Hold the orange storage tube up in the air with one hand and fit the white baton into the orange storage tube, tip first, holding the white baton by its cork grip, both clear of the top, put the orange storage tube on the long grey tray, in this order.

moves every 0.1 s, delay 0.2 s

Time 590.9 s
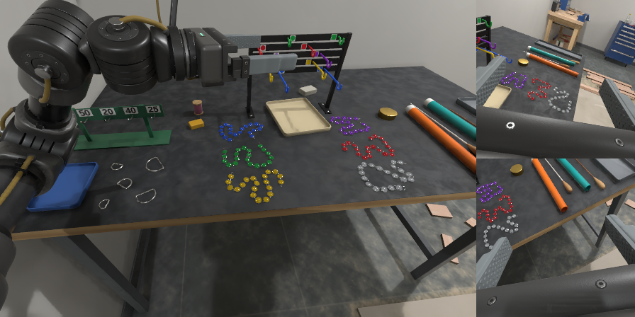C547 R642538271534556575593493463110e631516161 L530529342597507522522496402110e421567343 E516546

hold
hold
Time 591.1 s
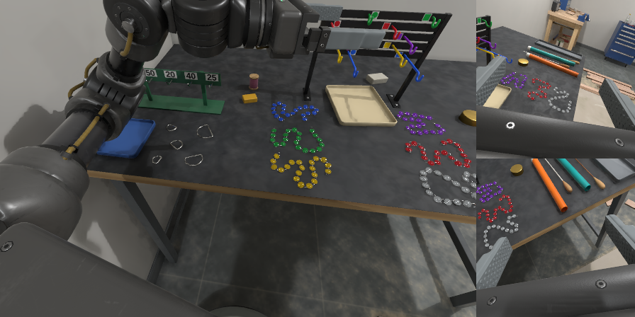C550 R647537246547556568585493447110e617515139 L549528335600507504504496400110e443566356 E526550

hold
hold
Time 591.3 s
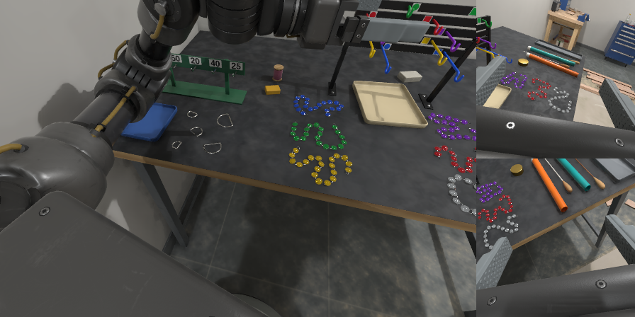C551 R647537240549556566583493444110e613514135 L553528333600507500500496400110e448565358 E528551

hold
hold
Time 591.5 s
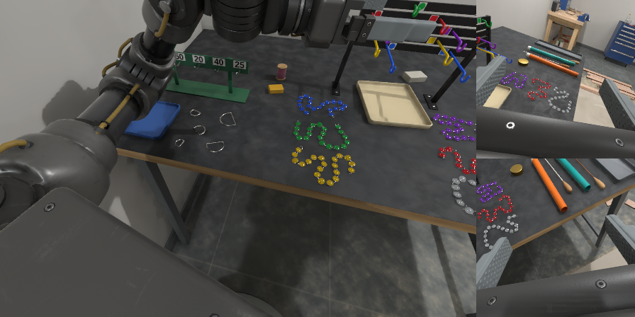C551 R647537239550556566582493444110e612514134 L554528333600507499499496400110e449565359 E529551

R500499500 L500499500
R500496500e500497500 L500496500e500497500
R500492500e500492500 L500492500e500492500
R500486500e500485500 L500486500e500486500
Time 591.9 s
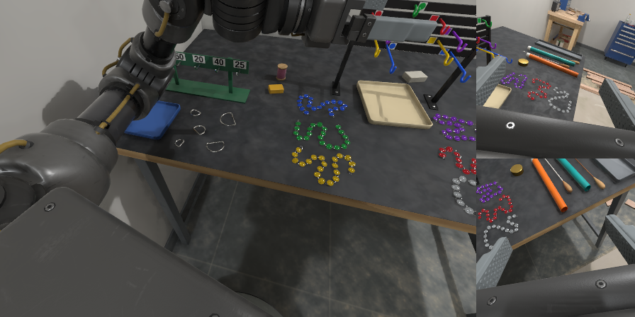C551 R647536239550556566582493444110e612514134 L554527333600507499499496400110e449565359 E529551

R499480500e500480500 L499480500e500480500
R499475500e499476500 L499475500e500475500
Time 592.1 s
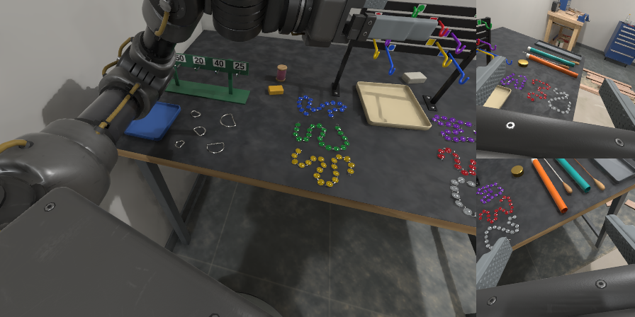C551 R648536239550556566582493444110e612514134 L554527333600507499499496400110e449565359 E529551

R500471500e498474500 L500471500e501471501
R500473500e498475500 L500473500e501473501
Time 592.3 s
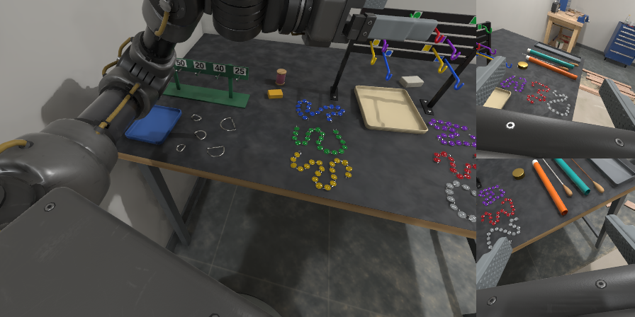C551 R647536239550556566582493444110e612514134 L554527333600507499499496400110e449565359 E529551

R500477500e500478500 L500477500e500477500
R500479500e501479500 L500479500e500479500
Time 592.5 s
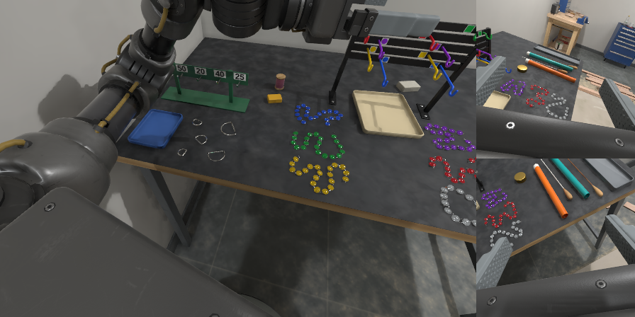C551 R648535239550556566582494443110e611513134 L554526333600507499499496400110e449563359 E529551

R500478500e501478500 L500478500e500478500
R500476500e500477500 L500477500e500477500
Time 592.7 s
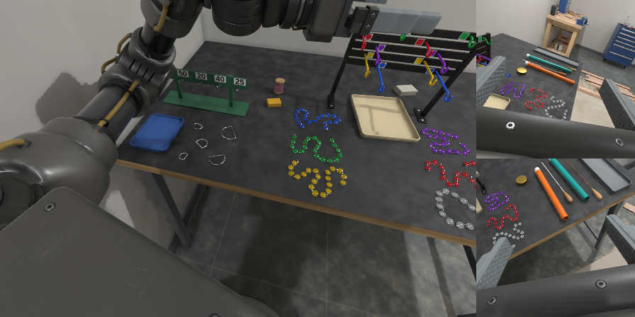C551 R647535239550556566582493444110e612513134 L554526333600507499499496400110e449563359 E529551

R499477500e500477500 L500477500e500477500
R500478500e500478500 L500478500e500479500
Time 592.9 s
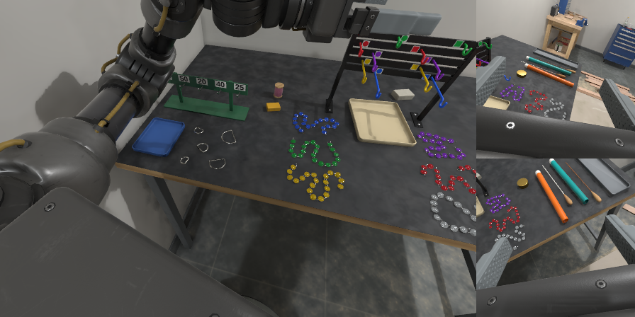C551 R647535239550556566582493444110e612514134 L554526333600507499499496400110e449565359 E529551

R500478500e500478500 L499477500e500478500
R500478500e500478500 L500478500e500478500
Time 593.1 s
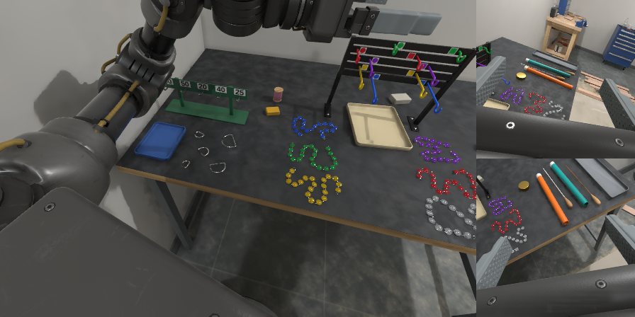C551 R647535239550556566582493444110e612513134 L554526333600507499499496400110e449564359 E529551

R500478500e500478500 L500478500e500478500
R500478500e500478500 L500478500e500478500
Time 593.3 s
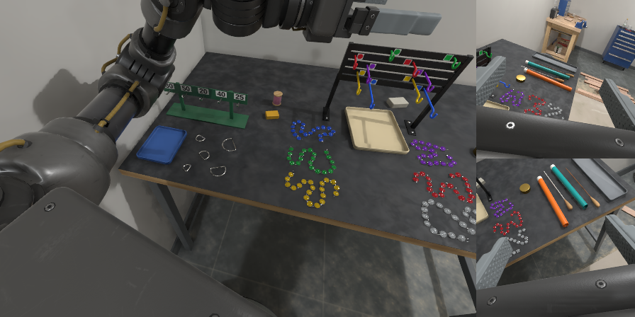C551 R647535239550556566582493444110e611513134 L554526333600507499499496400110e449563359 E529551

R500478500e500478500 L499478500e500479500
R499478500e500478500 L500478500e500478500
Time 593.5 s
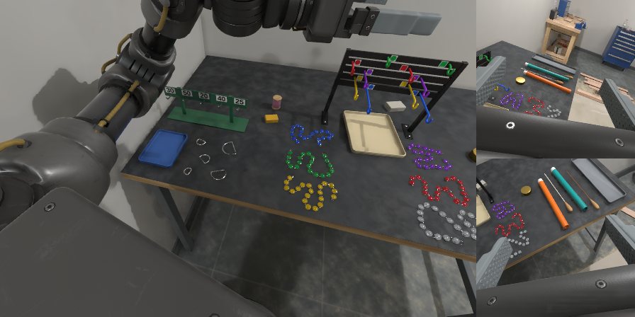C551 R648535239550556566582493444110e612513134 L554526333600507499499496400110e449564359 E529551

R499478500e500478500 L500479500e500479500
R500478500e501478500 L500478500e500478500
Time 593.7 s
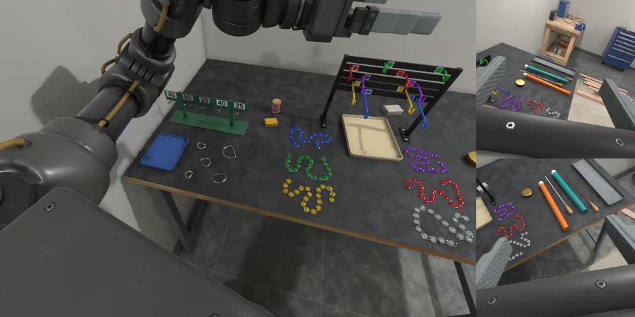C551 R648535239550556566582493444110e611514134 L554526333600507499499496400110e449565359 E529551

R500477500e500477500 L500477500e500477500
R500477500e500478500 L500477500e500477500
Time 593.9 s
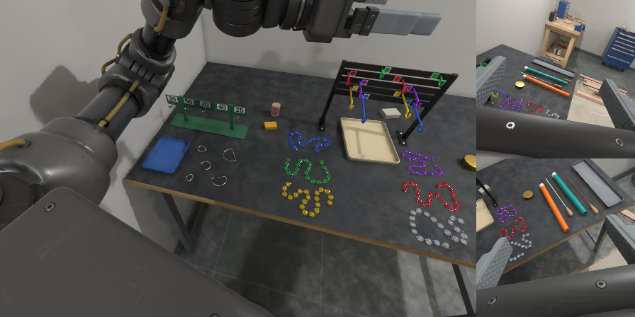C551 R647535239550556566582493444110e612513134 L554526333600507499499496400110e449564359 E529551

R500478500e500478500 L500478500e500478500
R500479500e501479500 L499479500e499479500
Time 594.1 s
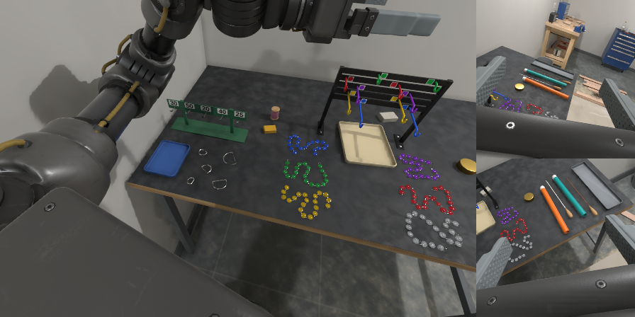C551 R647535239550556566582493444110e611513134 L554526333600507499499496400110e449564359 E529551

R500481500e502480500 L499482500e499481499
R500485500e502483499 L500486500e499485499
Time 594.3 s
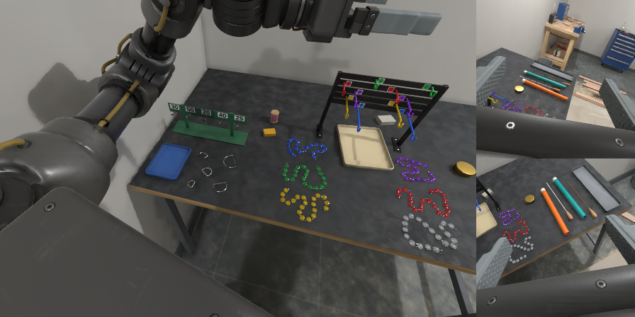C551 R648535239550556566582493444110e612513134 L554526333600507499499496400110e449564359 E529551

R500491500e502490499 L500491500
hold
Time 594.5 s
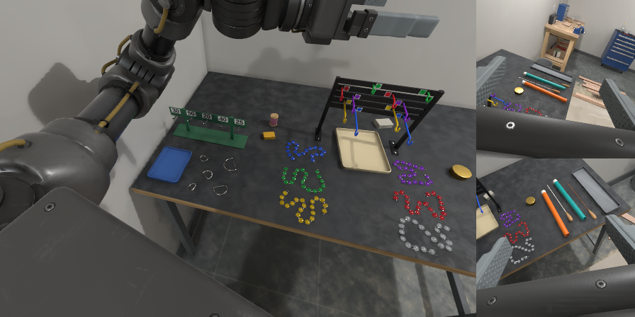C551 R648536239550556566582493444110e612514134 L554527333600507499500496400110e449565359 E529551

hold
hold
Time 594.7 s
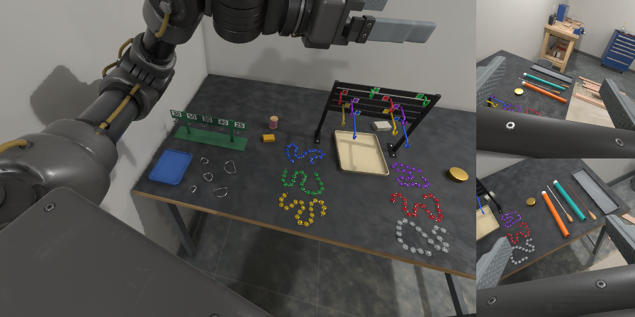C551 R648537239550556566582494444110e613515134 L554528333600507499500496400110e449566359 E529551

B500500496
B500500483
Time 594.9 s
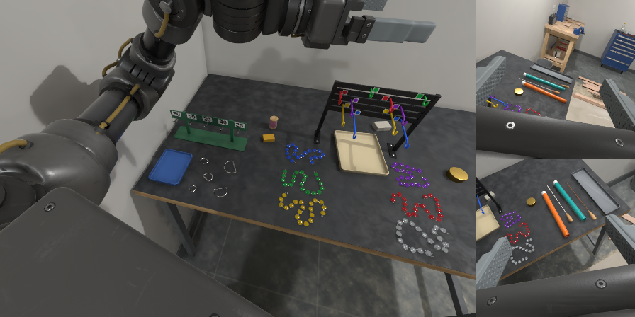C551 R648537239550556566582494444110e612515134 L554528333600507499500496400110e449565359 E529551

B500500466
R500500497 L502500498 B500500457
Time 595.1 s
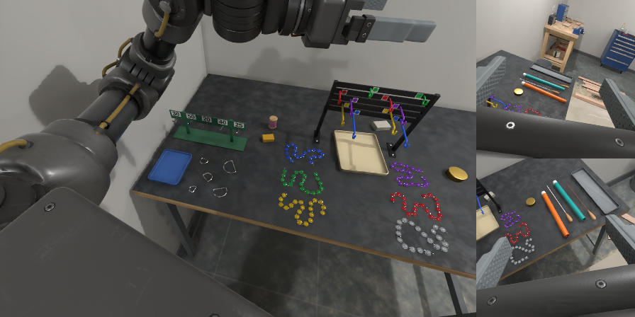C551 R648537239550556566582493444110e613514134 L554528333600507499499496400110e449565358 E529551

B500500463
B500500479
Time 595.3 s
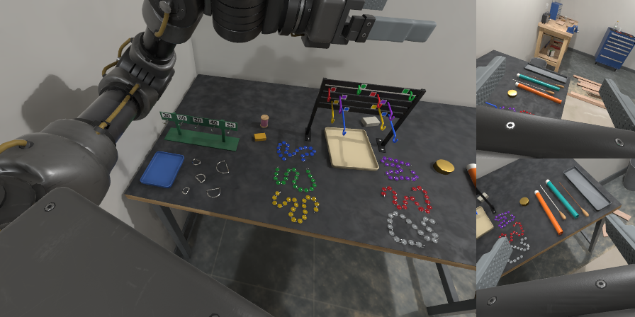C551 R648537239550556566582493444110e614514136 L554528333600507499499496400110e447565357 E529551

R499499502 L498499501 B503500490
L496500503 B508500490
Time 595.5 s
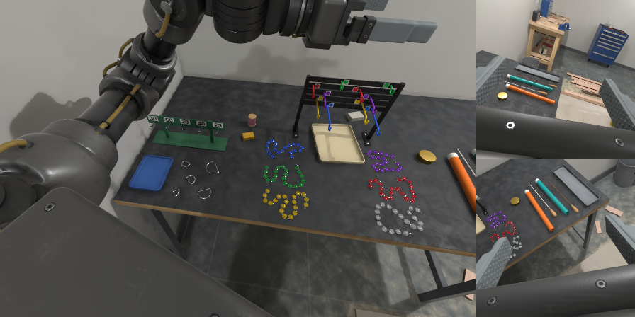C551 R647537238550556566582494444110e611515134 L554528333600507499499496400110e448566359 E529551

B515500480
R502501502 L502501502 B522499469
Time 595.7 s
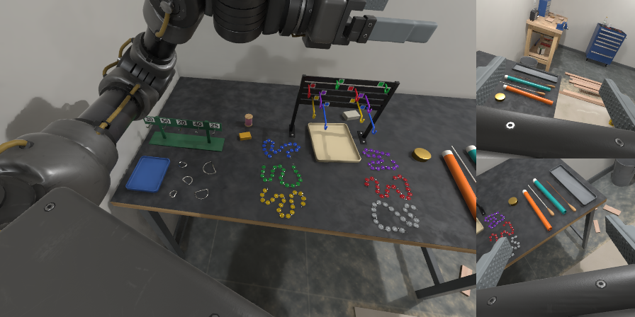C551 R647537239550556566582494444110e612515135 L554528333600507499500496400110e449566359 E529551

B529499460
B536498452
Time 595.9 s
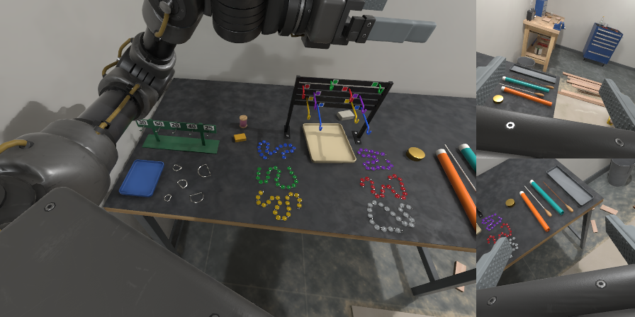C551 R648536239550556566582493443110e613515134 L554528333600507499500496400110e450565359 E529551

R502501500 B541498445
L501501502 B545497437
